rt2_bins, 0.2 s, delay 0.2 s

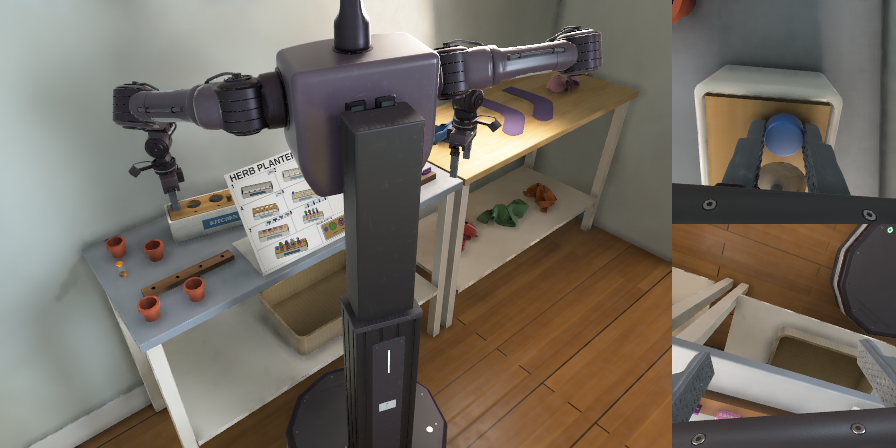R 277 -400 198, 0 0 -100, -70 72 0, 110. L 523 438 97, 0 0 -100, 99 11 0, 28. Base. Camera -915 315 985, 78 -21 -59, -29 -96 -4

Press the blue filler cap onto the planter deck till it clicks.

0 128 128 128 128 128 128 0 128 127 125 128 128 128 209 128 128 128
